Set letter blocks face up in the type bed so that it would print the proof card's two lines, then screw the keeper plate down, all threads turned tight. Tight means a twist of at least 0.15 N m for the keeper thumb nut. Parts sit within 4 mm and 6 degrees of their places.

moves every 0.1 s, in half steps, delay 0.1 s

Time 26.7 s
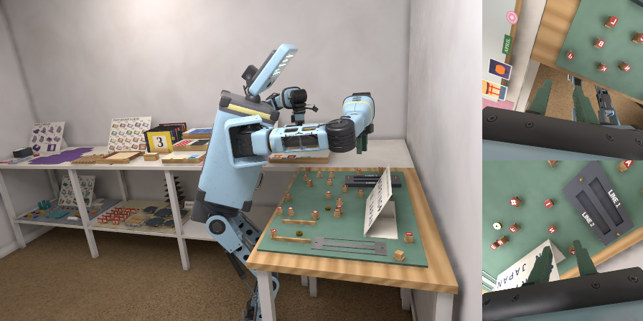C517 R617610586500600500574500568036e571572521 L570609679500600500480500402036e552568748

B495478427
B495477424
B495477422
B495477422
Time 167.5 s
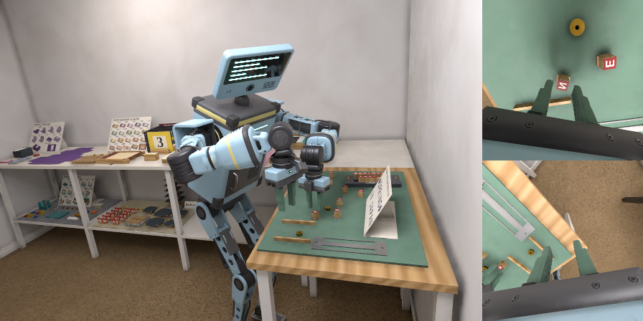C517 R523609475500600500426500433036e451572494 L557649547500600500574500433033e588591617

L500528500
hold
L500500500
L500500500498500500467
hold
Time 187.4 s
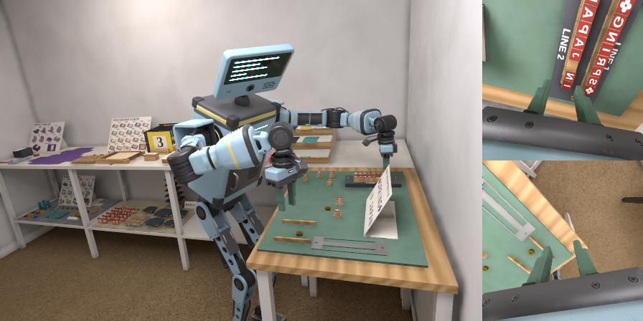C517 R523609475500600500426500433036e451572494 L644637605502600499529500596054e612586676

L394492432500502502535e499498463
L394498430499502502500
L397500425
L399504420500502502500
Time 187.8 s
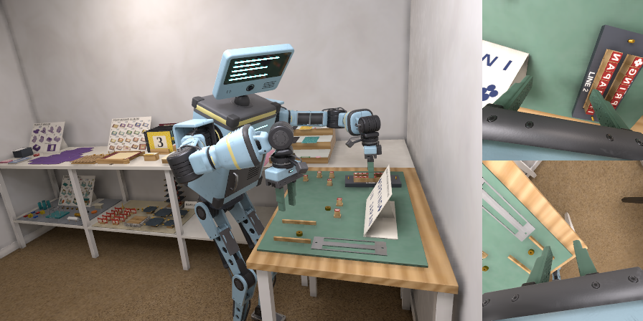C517 R523609475500600500426500433036e451572494 L621635590502600499530501595096e611586665

L404504415500504502500
L410504411500504502500
L415504408
L416502404500502502500
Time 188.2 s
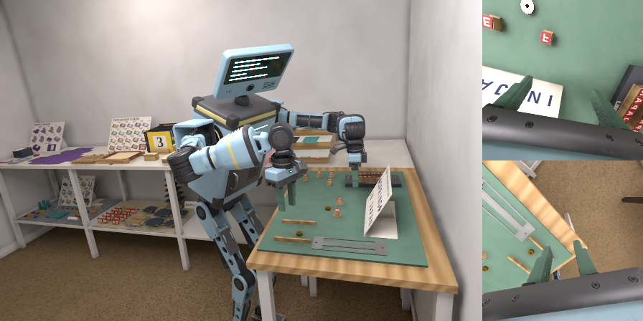C517 R523609475500600500426500433036e451572494 L601636571501600499532500595096e606588645

L421504400
L425504399498502500500
L436506411498504500500
L449508430
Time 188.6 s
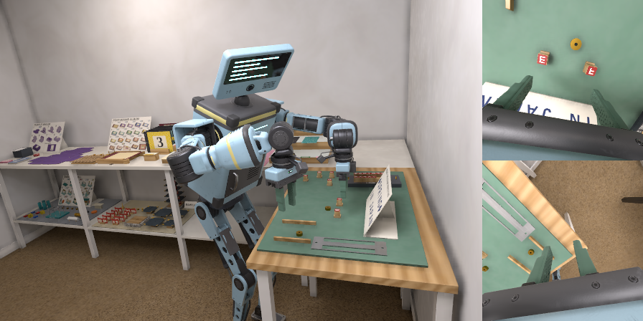C517 R523609475500600500426500433036e451572494 L583636550500600500534500594096e594587624

L470508456
L489504480
hold
hold
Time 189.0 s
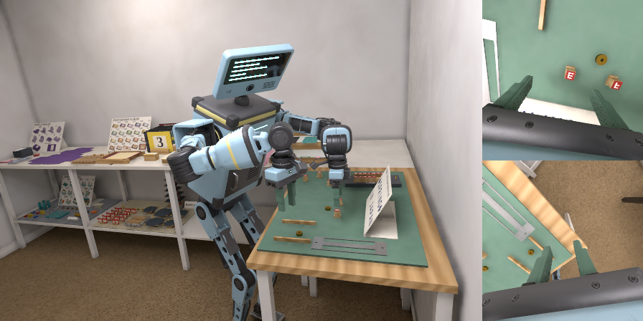C517 R523609475500600500426500433036e451572494 L578638542500600500534501594096e589587618

hold
B501499500
B504495500
L500500500 B507488500
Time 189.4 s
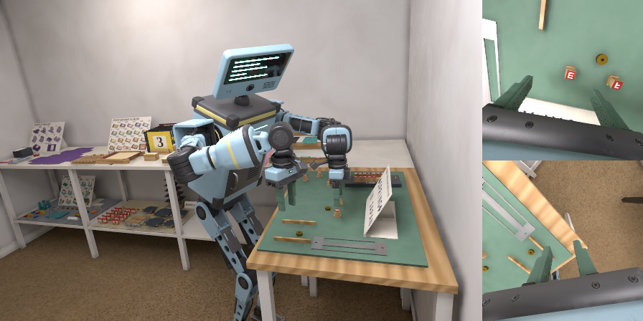C517 R523609475500600500426500433036e451572493 L578638541500600499534501594096e589587617

B510482501
B514477501
B517473500
B519469500
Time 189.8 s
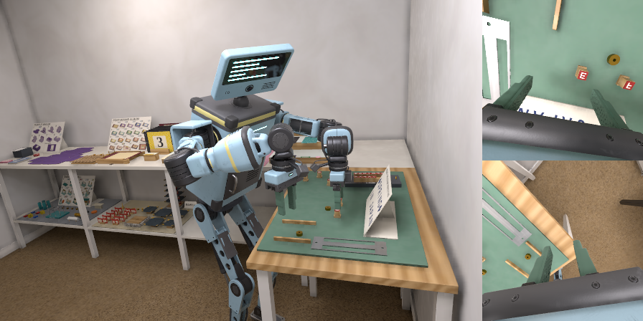C517 R521609465500600500426500433036e449572482 L576638532500600499534501594096e588587606

B520467501
B521466501
B521465501
B521466501
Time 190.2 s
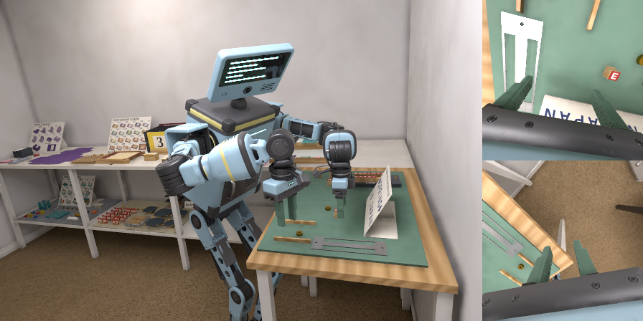C517 R519609448500600500426500432036e447572465 L574638515500600499534501594096e585587589

B520468501
B518471500
B515475500
B512480501
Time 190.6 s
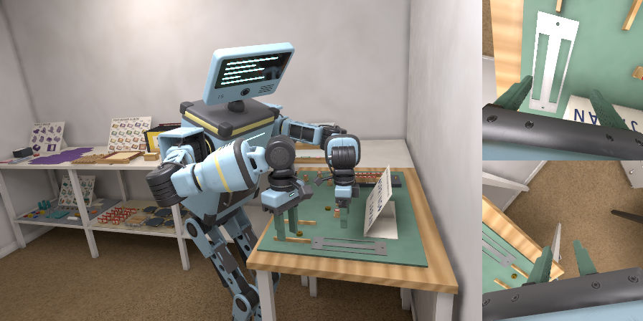C517 R518609432500600500426500432036e445572449 L572638499500600499534501594096e583587574

B509485501
B506490500
hold
hold
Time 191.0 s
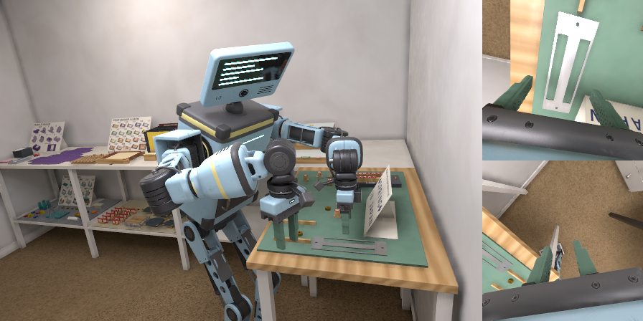C517 R517609425500600500427500432036e444572444 L571638492500600499534501594096e582587569

hold
hold
hold
hold
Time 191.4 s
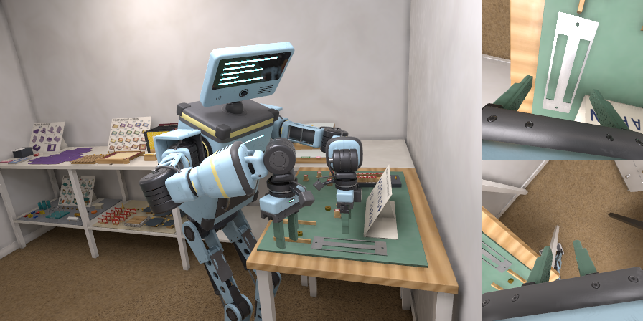C517 R517609426500600500427500432036e444572444 L571638493500600499534501594096e583587569

hold
hold
L503518503
L504538507502498500500
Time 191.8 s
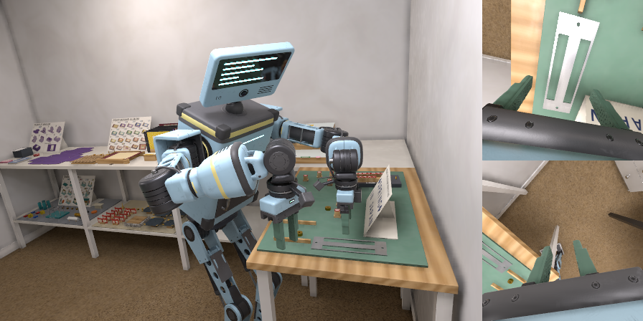C517 R517609426500600500427500432036e444572444 L571638493500600499534501594096e583588569

L504550509
L505552505
L503554503
L500550502500500498500
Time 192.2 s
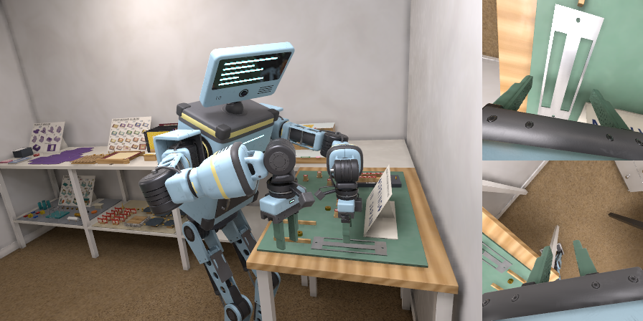C517 R517609426500600500427500432036e444572444 L572649494500600500533500594096e582594570

L500540500
L500528498
L500516500
hold
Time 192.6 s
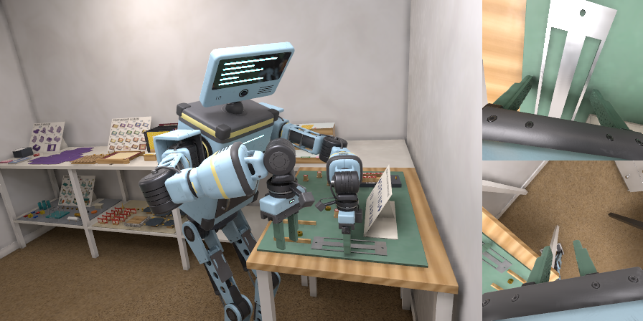C517 R517609426500600500427500432036e444572444 L572657494501600500533500594096e581597570

L500500500500500500460
L500500500500500500460
L500500500500500500460
L500500500500500500460
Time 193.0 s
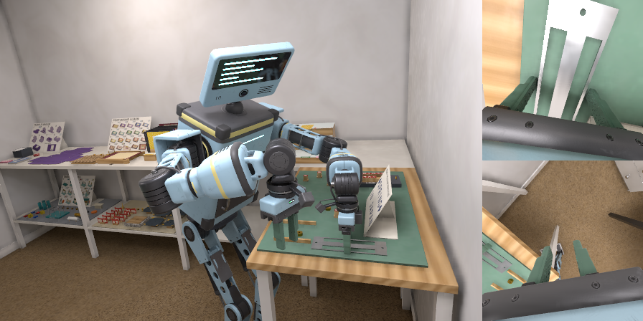C517 R517609426500600500427500432036e444572444 L572657494501600500533500594078e581597570

L500500500500500500490
L500500500500500500490
L500500500500500500490
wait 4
L500462500
L500424500
L499400504
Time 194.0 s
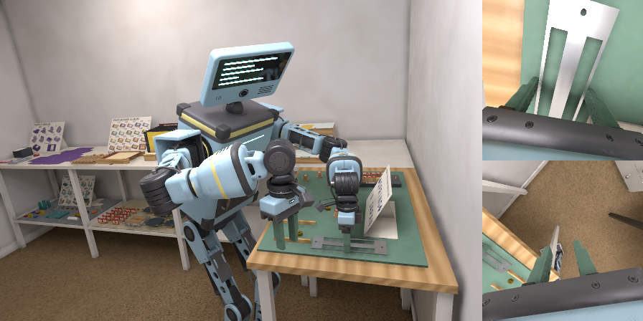C517 R517609426500600500427500432036e444572444 L572651494501600500533500594077e583593570

L493398514500504500500
L485400533500514500500
L478414553500524502500
L485450580502540501500
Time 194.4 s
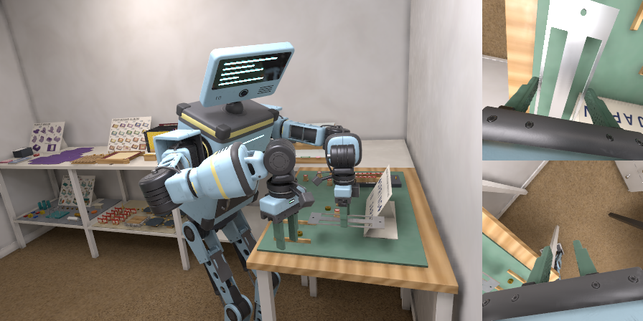C517 R517609426500600500427500432036e444572444 L570630499501600499540500592077e588583575

L498484599502556500500
L515504608502562500500
L527512609502566501500
L537514604502568501500
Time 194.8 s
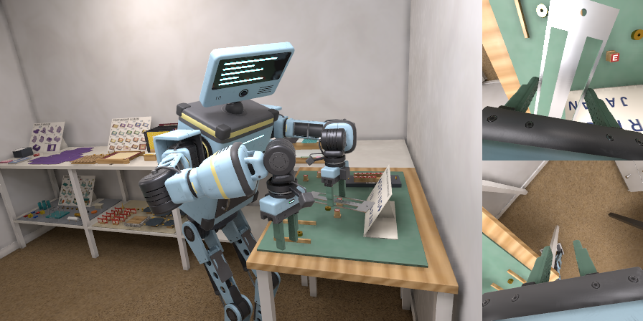C517 R517609426500600500427500432036e444572444 L571626520501600499573499568077e599584594

L542514601500570502500
L548514599500570502500
L552514598502568500500
L555512595502568500500
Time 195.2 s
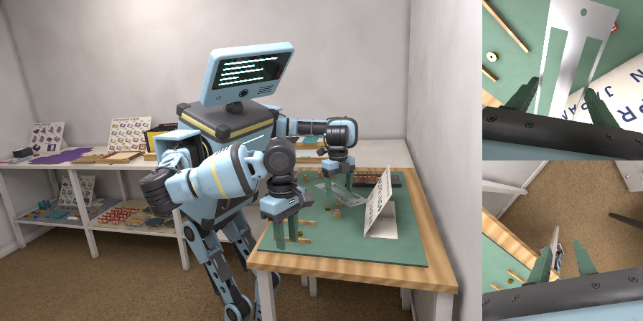C517 R517609426500600500427500432036e444572444 L581629542500600499598500521077e604586618

L558512591500568500500
L560512590500568500500
L562512590500566500500
L564510589500568498500
